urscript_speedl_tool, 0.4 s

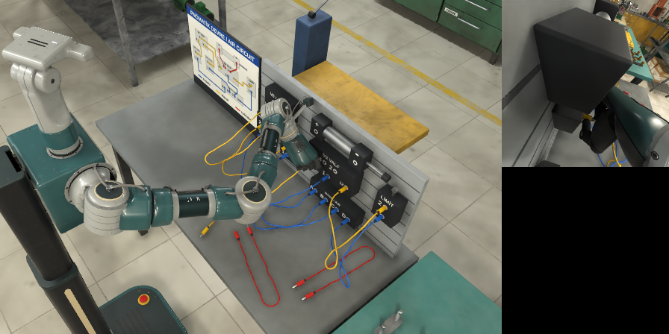R 190 1102 1009, 24 94 24, 54 8 -84, 1, tips 14 36 105, 19 58 109, 6 46 63, -10 43 56, -22 42 51. Base. Camera 1277, 0 74 67, 100 0 0

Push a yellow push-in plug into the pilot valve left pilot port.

speedl(in_tool([-0.010, 0.001, -0.020, 0.00, 0.00, 0.00]), a=5)
rq_move(229)
set_thumb([0.002, -0.018, 0.005])
set_index([-0.004, 0.021, 0.000])
set_middle([0.000, -0.002, 0.010])
set_ring([0.002, -0.004, 0.009])
set_little([0.000, -0.004, 0.006])
set_base([0.000, 0.000, 0.000])
